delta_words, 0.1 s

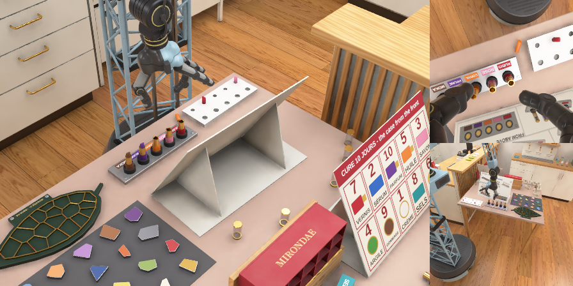R -117 973 1254, 8 99 7, 89 -11 44, 67, tips 0 -55 176, 30 125 157, 0 36 164, -30 125 157. Base. Camera 1982, 1 68 74, 100 -2 0

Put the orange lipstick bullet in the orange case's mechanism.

R right 3 away 7 tipaway 1 cw 1 close 17t500510494i500501499m500490496r500500500 B500500500
